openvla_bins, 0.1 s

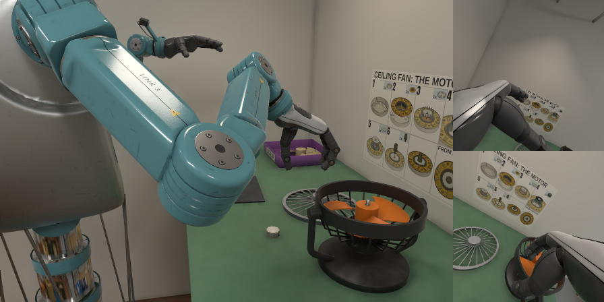R 167 25 689, 9 89 45, 100 -6 -7, 57, tips 15 11 125, 24 83 125, 7 83 126. L -69 -296 963, 62 46 -64, -79 37 -49, 96, tips 15 12 123, 21 -106 124, 4 -106 125. Base. Camera 431, -2 -96 -30

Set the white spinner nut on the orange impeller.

121 125 135 124 114 125 153 128 128 128 128 128 128 128 128 128 128 128 128 128 128 128 255 128 128 128 128 128 128 128 128 128 128 128 128
